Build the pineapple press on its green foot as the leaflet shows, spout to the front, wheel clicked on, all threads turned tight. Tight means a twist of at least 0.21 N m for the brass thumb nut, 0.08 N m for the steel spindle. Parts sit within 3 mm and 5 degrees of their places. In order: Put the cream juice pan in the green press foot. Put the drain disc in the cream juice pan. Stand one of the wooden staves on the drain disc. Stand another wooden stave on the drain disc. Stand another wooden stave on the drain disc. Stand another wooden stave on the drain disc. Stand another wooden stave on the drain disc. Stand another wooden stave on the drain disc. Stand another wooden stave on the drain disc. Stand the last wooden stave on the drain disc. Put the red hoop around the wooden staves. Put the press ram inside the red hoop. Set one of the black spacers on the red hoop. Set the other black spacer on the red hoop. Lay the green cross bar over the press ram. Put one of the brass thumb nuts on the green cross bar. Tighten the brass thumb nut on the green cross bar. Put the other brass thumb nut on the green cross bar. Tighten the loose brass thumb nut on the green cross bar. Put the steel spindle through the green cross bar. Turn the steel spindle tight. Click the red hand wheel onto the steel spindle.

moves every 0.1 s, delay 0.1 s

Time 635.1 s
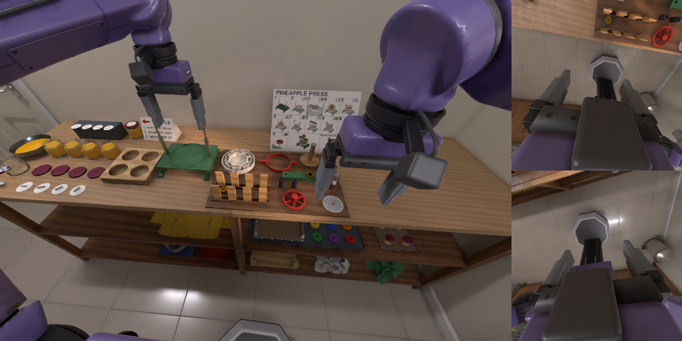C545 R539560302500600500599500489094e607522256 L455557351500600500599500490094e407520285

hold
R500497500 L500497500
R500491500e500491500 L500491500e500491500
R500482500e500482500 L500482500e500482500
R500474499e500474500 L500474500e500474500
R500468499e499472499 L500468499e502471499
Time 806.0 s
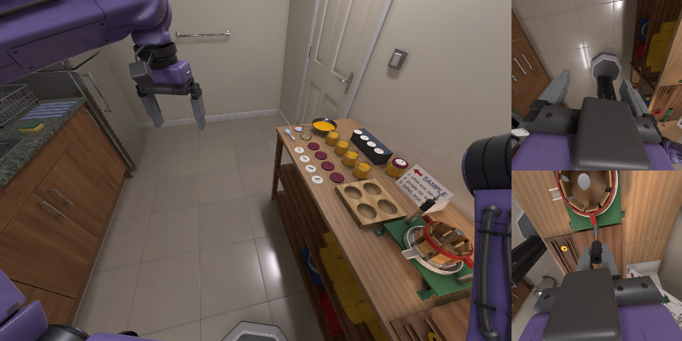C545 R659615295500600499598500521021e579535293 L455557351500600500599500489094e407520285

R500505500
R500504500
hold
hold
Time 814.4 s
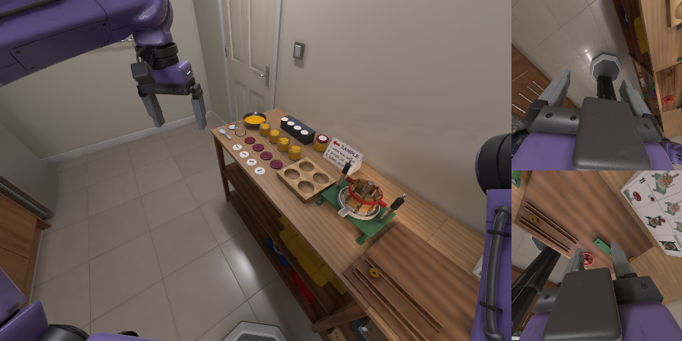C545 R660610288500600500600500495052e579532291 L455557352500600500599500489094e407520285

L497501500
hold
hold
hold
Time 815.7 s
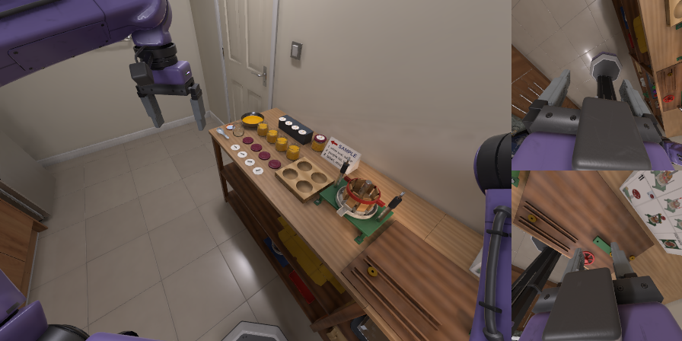C545 R660610288501600500600499495052e579532291 L455557351500600500599500489094e407520285

R504519480500532500500e510509503
R507527472500545500500e515513504
R509533466500554500500e519516503
R509535464500557500500e522516501
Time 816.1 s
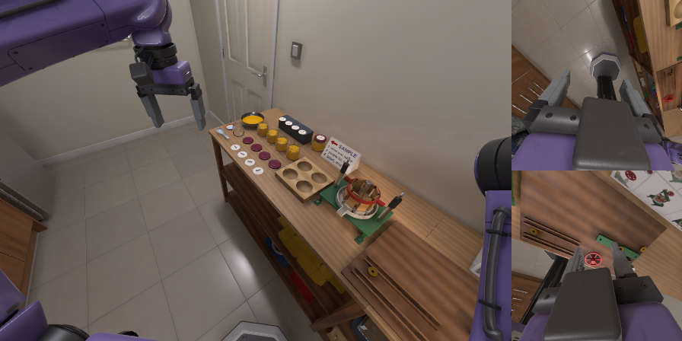C545 R662615282500600499593499463052e582535291 L455557351500600500599500489094e407520285

R509535463500558500500e524517499
R508535463500559500500e525517498
R508535463500559500500e527518496
R508535464500559499500e528518494
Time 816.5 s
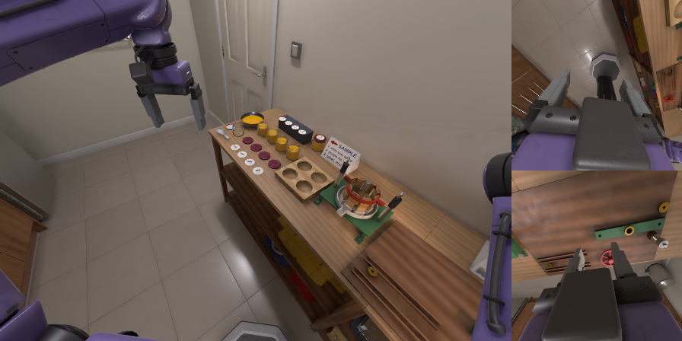C545 R665629268499600499539500408052e593542291 L455557351500600500599500489094e407520285

R509535463500559499500e528518492
R509535463500559499500e529519490
R509535463500559500500e530519487
R508535465500558500500e529520486
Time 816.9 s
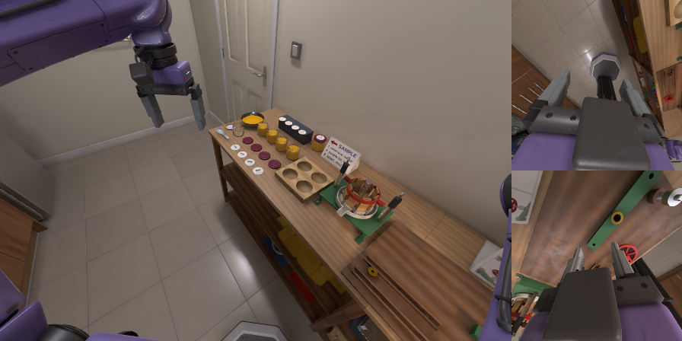C545 R668642255500600500469500405052e603549288 L455557351500600500599500489094e407520285

R507537468500552500500e528522485
R506537473500542499500
R504533482500526499500
R502525490
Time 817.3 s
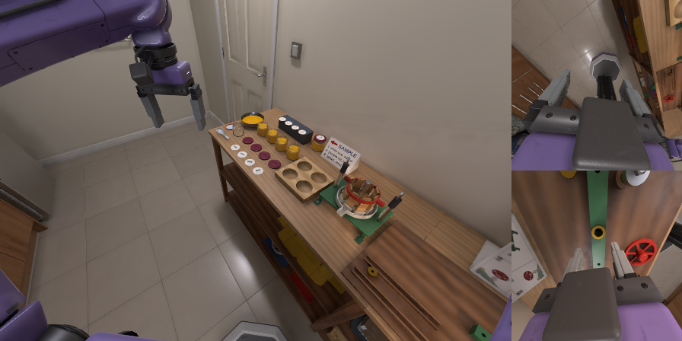C545 R670653246499600500424499435052e610554284 L455557351500600500599500489094e407520285

R501514496
hold
R500501500
hold
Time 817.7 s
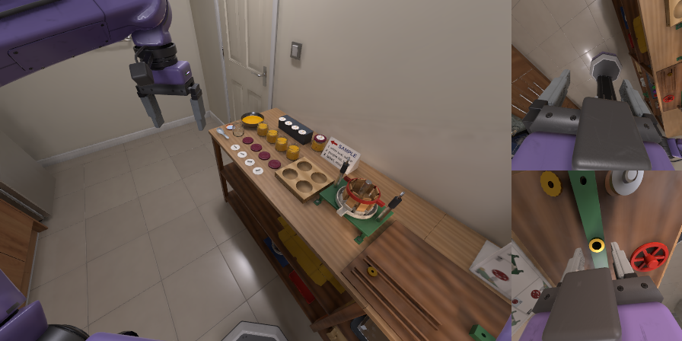C545 R671660243500600500417500444052e614558281 L455557351500600500599500489094e407520285

hold
R500507500
R500514501
R500523501
R500526500e506518498
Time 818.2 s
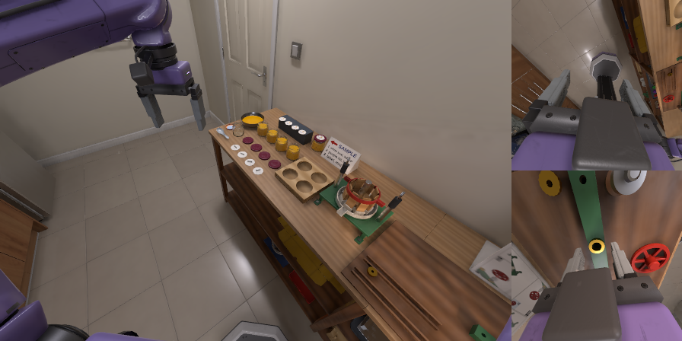C545 R671662243500600500418500443052e614559281 L455557351500600500599500489094e407520285

R500525500e505516498
R500519500
R500511500
hold
